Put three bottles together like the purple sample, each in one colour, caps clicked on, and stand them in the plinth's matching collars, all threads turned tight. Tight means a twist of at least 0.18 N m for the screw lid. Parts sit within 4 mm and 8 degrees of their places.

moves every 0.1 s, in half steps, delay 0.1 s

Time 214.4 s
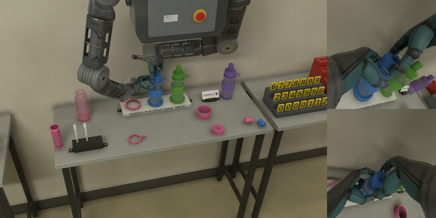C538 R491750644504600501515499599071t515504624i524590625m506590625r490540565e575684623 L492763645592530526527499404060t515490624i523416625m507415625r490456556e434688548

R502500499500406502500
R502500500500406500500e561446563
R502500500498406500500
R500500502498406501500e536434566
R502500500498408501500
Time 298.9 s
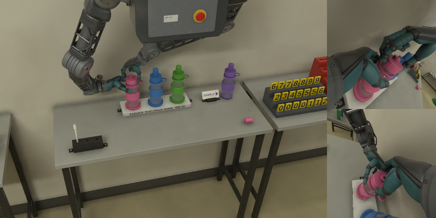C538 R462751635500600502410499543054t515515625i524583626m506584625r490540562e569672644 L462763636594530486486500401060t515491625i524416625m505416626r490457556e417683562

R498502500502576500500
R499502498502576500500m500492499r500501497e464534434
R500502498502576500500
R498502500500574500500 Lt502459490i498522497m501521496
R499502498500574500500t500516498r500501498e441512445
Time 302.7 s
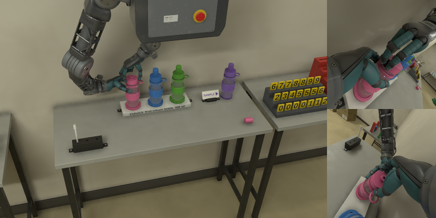C538 R463751637499600501404500473058t515511625i524583626m506585625r490540566e551644663 L462763636594530486486500401060t515491624i524416625m507416626r490457556e417683562

R501500496500516500500t500504500i500501500
R501500496500534500500i500498500m500497500
R499502498500552500500t501509499i500494500m500494499r500500497
R500502500500566500500t502514498i500492499m500491498
R500502502502574500500t502514498r500500497
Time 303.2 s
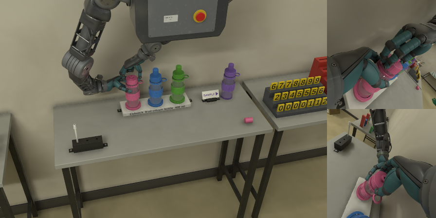C538 R462751635500600501400500497055t514514625i524583626m506584626r490540565e563658657 L461763636594530486486500401060t515491624i524416625m507416626r490457556e417683562

R500502502502576500500t501516497i499492499m500490498r500500497
R500500500502576500500r500500497e503560425
R500500500502576500500t500515498r500500497
R498500500502574500500r500500497
R499502498502574500500e462534434
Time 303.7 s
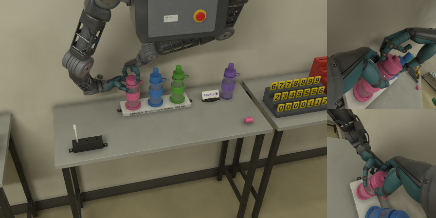C538 R462751635500600502426499567053t516515624i524582625m507583625r490540560e567680632 L462763636594530486486500401060t515491624i524416625m507416626r490457556e417683563

R499502498502574499500r500501498
R500500500502574499500
R500502498500574500500e441512445
R498502500500570500500r500501499e438500465
R498500500500562500500e439494478 Lt504459490m499521495
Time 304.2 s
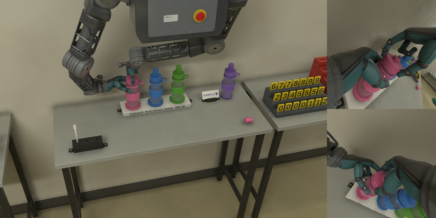C538 R461751635500600502487498599053t516515624i524582625m507583625r490541557e553684617 L462763636594530486486500401060t515491624i524416625m507416626r490457556e417683563

R500500498500544498500
R500500498500526498500r499501499e472492496
R500500498500512500500 L498500501
hold
hold
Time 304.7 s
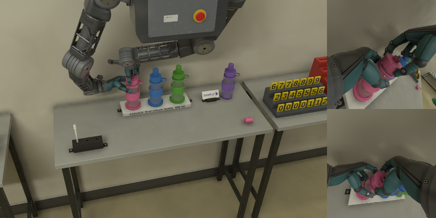C538 R461751635501600503517497599053t516515624i524582625m507583625r489543556e546683615 L462763636594530486486500401060t515491624i524416625m507416626r490457556e417683562

Rt500509499i499496500m500495500
R500500500500500500500t500501500i500499500m500499500
Rt500498500i500502500m500502500
R500500500500496500500t500496500i500504500m500504500
R500502498500486500500t499489500i500508500m500508500r500499502
R500500500500474500500i499508500r500499505
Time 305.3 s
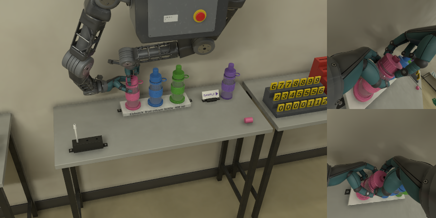C538 R461751635501600503516497599060t516512624i524586625m507587625r489543556e546683615 L461763636594530487486500401060t516491624i524416625m507416626r490457556e417683562

R500500502500448500500t499494500i499503500m499501500r501499505
R499500504500424500500r501499505e562492561
R503500503500408500500i500498500r500499505
R501498502500400500500r500499504e569470584
R502500500498398500500r500499503
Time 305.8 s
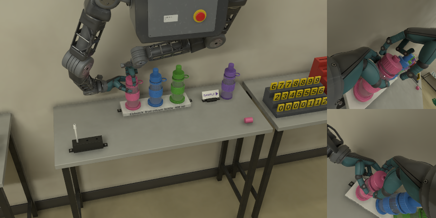C538 R461751636501600503454497589072t515504624i523590625m506590625r490541564e559682627 L461763636594530487486500401060t516491624i524416625m506416626r490457556e417683562

R502500500498398500500e541444588
R502498500498396500500
R501498502498396500500e493412595
R500498500498404501500
R500498502498416501500t500504500i500495500m500495500e426382579
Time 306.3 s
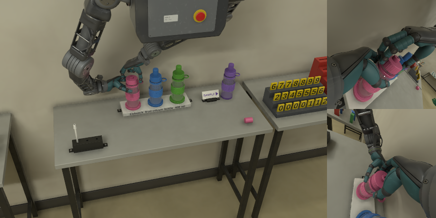C538 R463752636500600503401500514071t515504624i524590625m506590625r490540566e566666651 L461763636594530487486500401060t516491624i524416625m506416626r490457556e417683562

R501498504498438501500e421396556
R500496510498462500500t500504500i500495500m500495500e440428529
R501498502498482500500t500504500i500495500m500499500e467464511
Rt500504500i500495500
R500500500t500504500i500499500m500501500
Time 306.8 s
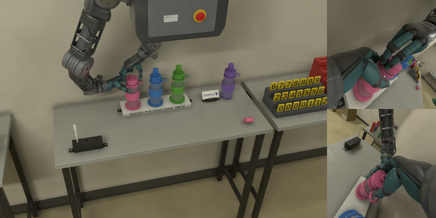C538 R463751637499600502404499473061t515509625i524584625m506585626r490540566e552645663 L461763636594530487486500401060t516491624i524416625m506416626r490457556e417683562

Rt500504500i500501500 Lt502459490
Rt500504500i500501500
Rt500504500
R499500498500508500500t500504500
R499500498500516500500t500501500m500499500e547550484
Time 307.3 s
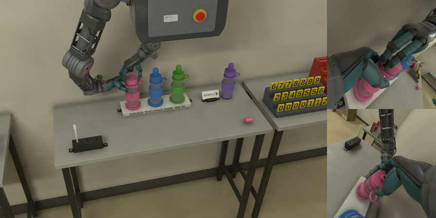C538 R463751637499600502404500473057t515514625i524585625m506586626r490540566e551644663 L461763636594530487486500401060t515491624i524416625m506416626r490457556e417683563

R501500496500534500500t501506499i499496500m500496499r500500499
R500500498500554500500t502513498i499493500m500493499r500500497
R500502498500568500500t502516498i499492500m500492499
R500502500502574500500t502516498i500491500m500491499r500500497e541588419
R500502500502576500500r500500497
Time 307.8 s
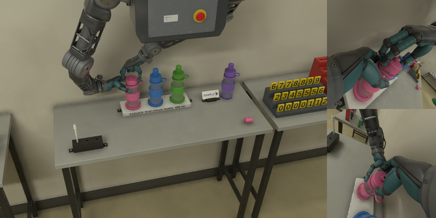C538 R462751635500600502403500525054t515516624i524584626m506585625r490540563e569670647 L461763636594530486486500401060t515491624i524416625m506416626r490457556e417683562

R500502500502578500500i499491499
R499500498502574500500r500500497e486548427
R499500498502566500500
R498500500502548500500r500501497
R499502498500528500500
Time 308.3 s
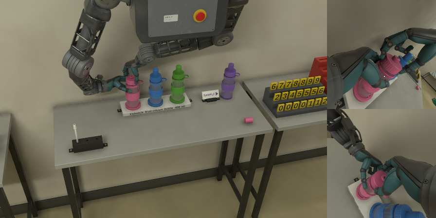C538 R462751635500600502433498574053t515515624i524583625m506584625r490540559e568680631 L462763636594530486486500401060t515491624i524416625m506416626r490457556e417683563

R500500500500514500500
Rr500501499
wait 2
Rt500509499i500495500m500495500
Rt500501500i500499500m500499500
Rt500498500i500502500m500502500
R500500500500498500500t500496500i500504500m500504500
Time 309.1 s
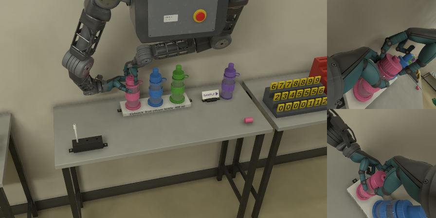C538 R462751635500600502440498580055t516514624i524584625m506585625r490542557e566682627 L461763636594530486486500401060t515491624i524416625m507416626r490457556e417683563

R502500500500492500500t500489500i500508500m500508500r500499502
R502500500500484500500r500499505
R501500502500464500500i499501500m500501500r500499505e516482537
R500500500500446500500t500498500r500499506
R501500504500438500500i500498500
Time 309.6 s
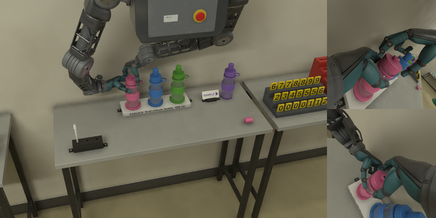C538 R462751635500600503425498566073t515504625i524591625m506592626r490541562e568681631 L461763636594530487486500401060t515491624i524416625m506416626r490457556e417683563

R500498500500440500500t500505500i500495500m500495500r500500504e511460560
R501498502500456500500t500504500r500500502
R501500502498476501500t500504500i500495500m500495500
R500500500498490501500t499504500i500495500m500495500
R500500500i501500500m500495500
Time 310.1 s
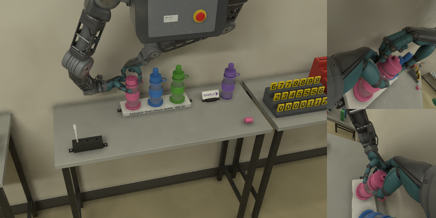C538 R462751636499600502405498532063t516508625i524586625m506586626r490540566e571672644 L461763636594530486486500401060t515491624i524416625m506416626r490457556e417683562

Rt500504500i500501500m500495500
Rt500504500m500501500
Rt500504500
Rt500504500
R500500498500508500500t500504500
R499500498500518500500t500500499i500499500
R499500498500538500500t501514498i499492500m500491498r500500498
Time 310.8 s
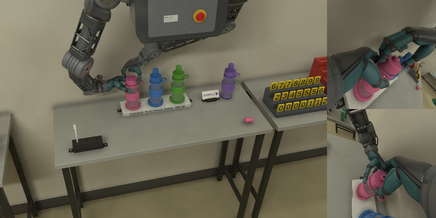C538 R462751636499600502406498534057t515514625i524586625m506586626r490540566e571673643 L461763636594530487486500401060t515491624i524416625m506416626r490457556e417683562

R498500500500554500500t503528494i499484499m500484497r500500497e489536448
R500500498500554500500t504538489i498479498m500479495r500500497
R500500502500548500500r500500497
R500500502500540498500t504539488i498479497m500478495r500500497
R500500500500534498500r500500497
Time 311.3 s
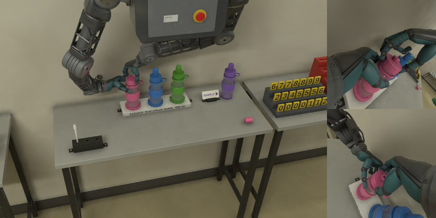C538 R462751635499600502428498569052t515517624i524583626m506584625r490540563e569681631 L461763636594530486486500401060t515491624i524416625m506416626r490457556e417683562

R500500500502530500500r500500497
R500500500502530500500e480508479
R500500500500530500500t504539487r500501497
R500500500500530500500
R500500500500526500500
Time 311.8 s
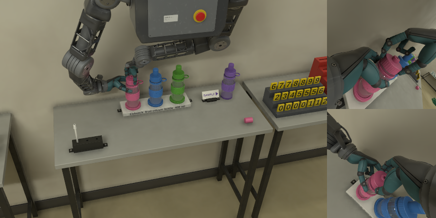C538 R462751635500600502451498587052t513516624i525583626m507584625r490540558e563684624 L462763636594530486485500401060t515491624i524416625m507416626r490457556e417683563

R500500500500520498500t508539487m498477494r500501499
R501500502500512498500
R502500500500506500500t511539487r500502499
hold
hold
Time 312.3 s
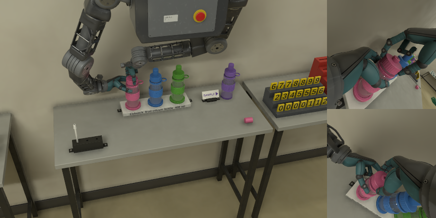C538 R461751635500600503464498593052t510517624i525582625m507584625r490542556e560685621 L462763636594530485485500401060t515491624i524416626m507416626r490457556e417683563

Rt509531492i497485498m499483496 L498500500500498500500t502468494i499517498m499516496
R501500502500504498500t503511499i499495500m500494499 Lt501489499i500506500m500506499
Rt500499500i500501500m500501500 Lt500501500i500499500m500499500
R500500500500502500500t500497500i500503500m500503500 Lt500503500i500497500m500497500
Rt500496500i500505500m500505500 Lt500505500i500495500m500496500
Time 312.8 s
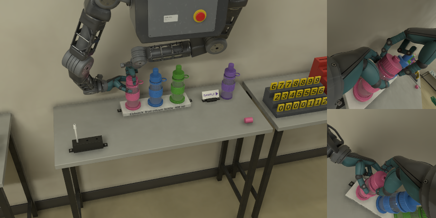C538 R461751635500600503465497594054t511515624i526583626m507585626r490543556e560685620 L462763636594530485484499401063t515492624i524415626m507414626r490457556e417683563

Rt502483499i499515499m499515499r500498504 Lt500516499i499484499m500484499r500502504
R500500500t503486500i499513500m499510500r500497506 L500500500t500512500i499487500m500488500r500503506
R500498500t503492500i499505500m499502500r500498508 L498500501t500506500i500495500m500495500r500503507
R500484500t502500500i499496500m500495500 L485496503t500499500r500501506
R502468499t502507500i499494500m500495500r500500504 L470490505i500503500m500502500r500500504
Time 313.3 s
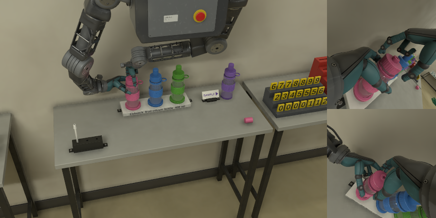C538 R462751635500600503465497594083t513500624i525598625m506597625r490540562e560685620 L461763636594530486485500401091t515507624i524400626m507401626r490460561e417683563

R517450496497500505500t501512500i499489500m500488500 L449482507t500498500
R539440491495498511500t501511500i500488500m500488500e564498517 L436478504501504502500t500493500i500504499m500504499r500500501
R568446483494498519500t500505500i500490500m500494500r500500501e599496517 L441478490502514509500t500486501i500511500m500511500r500500501
R587456479492498525500t500503500m500496500e625490508 L451480474503524515500t500487500i500511500m500511500
R600466474490498524500t500508500i500497500m500496499r500500499e636480497 L460482460504530519500t500488500i500512500m500512500
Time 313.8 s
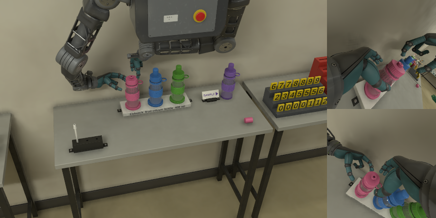C538 R472737633489599499465498594055t515512624i524581625m506583625r490540566e581684624 L447758636592535480479500402070t515495625i524410625m507410626r490460566e407678563

R602472474491500522500t500501500i500499500m500498500r500499500e636468490 L464482459508530520500t500490500i500512500m500512500
R602484474492502519500t500509499i500495499m500495499r500500499e624462486 L468482460508530518500t500489500i500512500m500512500
R602496474495504511500t500497500i500501500m500501500r500500501e611458482 L473484459508530518500t500490500i500511500m500512500
R602506476500508500500e591458478 L473484459510532519500t500492500i500505500m500506500
R599516480502510492500e571462475 L473484459510532517500t500498500i500504500m500504500
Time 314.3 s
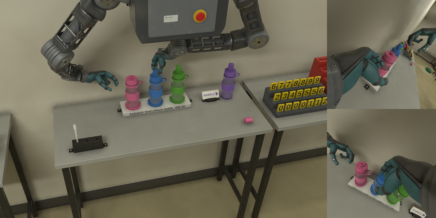C538 R499732626473596493467498594047t515517624i524579625m506579625r490540566e613674620 L437754623575553459452500412035t515479624i524428625m507428626r490460566e396669559

R597526481504512484500e553472475 L475482457511530515500t500501500i500501500
R594534483505514477500e538482476 L475482455513530515500t501495499i500505499m500504499r500500499
R590540484506516473500e524488477 L476480453513530515500t500499500i500501500m500501500r500501500
R589544488507516469500e515494479 L480480454513530513500t500499500r500500501e476468478
R589546488507512469500e515494481 L482480455513532513500r500500501
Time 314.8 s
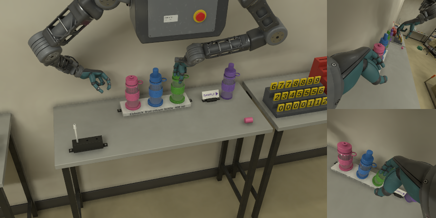C538 R523739622488599499478498597052t515513624i524580625m506581625r490540566e623669614 L430750612554567449431500428027t515475624i524433625m507432625r490460566e389661555

R589546488505510470500e514492483 L482478453516532512500i500499500m500499500
R589544490505508470500e515490487 L480476452516530512500
R591544488504506472500e515490489 L483476451516530510500
R591544490504504474500e516488491 L485476451517530508500
R591544490502502474500e514486491 L487478450517532508500
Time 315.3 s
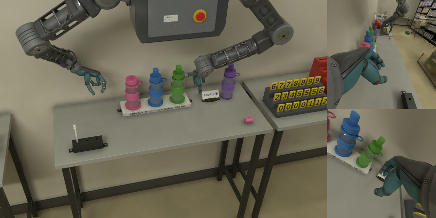C538 R549751619516599504486498599052t515513624i524580625m506581625r490540566e627666610 L424745599530580447413500451030t515476624i524431625m507431625r490460567e382650548

R591542490502500474500e514488493 L485480449519532506500
R592542491503498476500e514488493 L483484449519530506500
R592542491503496476500e512490493 L483490449518530504500
R592542491503496476500e508492494 L483494451518530504500
R592544491503496478500 L481498450520530503500
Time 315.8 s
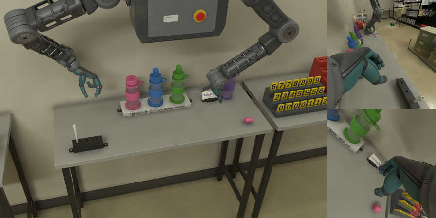C538 R575763616538592508485498599052t515513624i524580625m506581625r490540566e631663608 L419741585510590457402500478030t515476624i524431625m507431625r490460567e376636543

R592544491503496478500 L479502448520530501500
R591544490503496478500 L479506448520530501500
R588546492503496480500 L479508450520530501500
R584548491503496480500 L475512449519530498500
R576548491504496482500 L475516449519530496500
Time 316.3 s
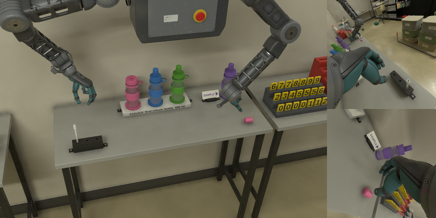C538 R603776614557581513480499598052t515513624i524580625m506581625r490540566e631664604 L412742571498597476400500510030t515476624i524431625m507431625r490460567e373622542

R550540495503496488500 L475520449519530496500
R527528498499498494500e485516501 L476522451520530494500
R511514498 L476526453520530494500
R502504500500500498500 L477530458518528494500
L485530468512520494500
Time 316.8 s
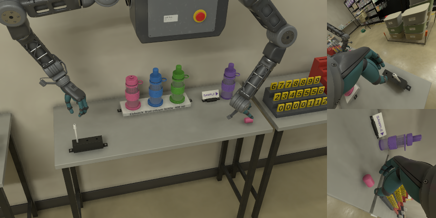C538 R613784613563576515477499597052t515513624i524580625m506581625r490540566e628667603 L406748559498600493406500535030t515476624i524431625m507431625r490460567e372618542

L490526481507512497500
L496514493
hold
hold
hold
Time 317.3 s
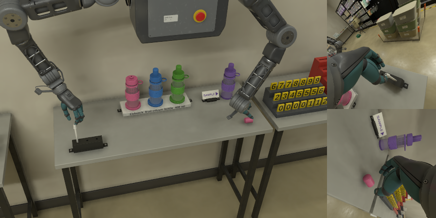C538 R613784613563576516477499597052t515513624i524580625m506581625r490540566e628667603 L404753555500600499410500544030t515476624i524431625m507431625r490460567e373621541

L500508500t500497500i500501500m500502500r500500499
L500518502t500495499i500503499m500503499r500500497
L502528500t500499500i500501500m500501500r500500499
L500532500t500496499i500502500m500503499r500500499
L500530500t500498500i500503500m500503500r500500501
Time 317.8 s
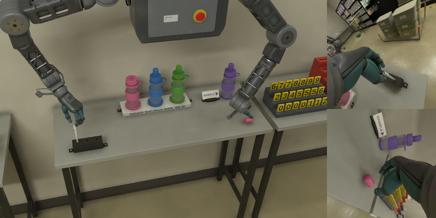C538 R613784613563576516477499597052t515513624i524580625m506581625r490540566e628667603 L404758555500600499410501544025t515473624i524433625m507433625r490460565e375627539

L500522502i500501500m500501500
Lt500499501i500503501m500503501r500500501
L498502500t500498500i500504500m500504500
Lt500497500i500505500m500505500
Lt500496500i500506500m500505500
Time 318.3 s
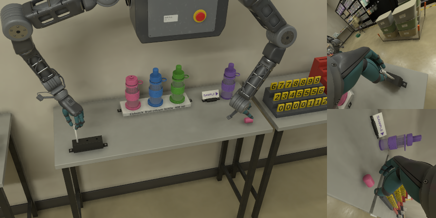C538 R613784613563576516477499597052t515513624i524580625m506581625r490540566e628667603 L404761555500600499410500544016t515469624i524438625m507439625r490460566e376630538

Li500505500m500505500
Lt500497500i500506500m500505500
Lt500496500i500506500m500505500
Lt500496500i500506500m500505500
Lt500498499i499501499m499501499
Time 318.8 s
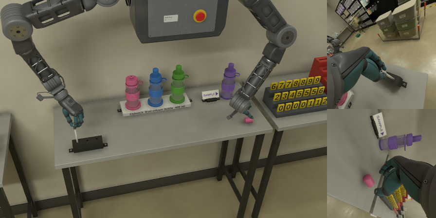C538 R613784613563576516477499597052t515513624i524580625m506581625r490540566e628667603 L404761555500600499410500544006t515466625i524445626m507444626r490460566e376630538

Lt500495498i499501498m499502498r500500498
Li499500499r500500497
L500498500t500494499i500503500m500504499r500500497
L500486500r500500497
L500468500r500499498
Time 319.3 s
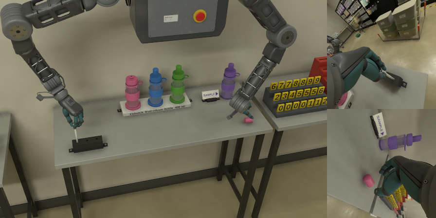C538 R613784613563576516477499597052t515513624i524580625m506581625r490540566e628667603 L404761555500600499410500544004t515465624i524446626m506445626r490460563e376630538

L500444500i499503499
L503424505
L517422524500500498500
L536428547
L549440565
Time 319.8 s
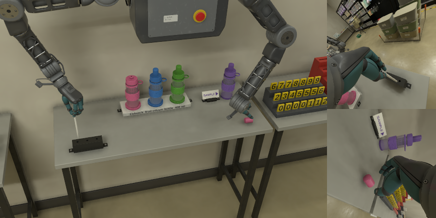C538 R613784613563576516477499597052t515513624i524580625m506581625r490540566e628667603 L406743559500600500410500544004t515465625i524447626m506445626r490459561e372614543

L552448569
L553452574500498498500
L555452574
L555454574502498499500
L555454572502496500500
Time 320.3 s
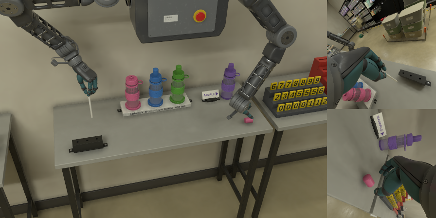C538 R613784613563576516477499597052t515513624i524580625m506581625r490540566e628667603 L421729578501600500410501543004t515465625i524447626m506445626r490459561e371611545

L555452572500492500500
L555450572500490498500
L555448572500488498500
L554448570500486500500
L553450572500484500500
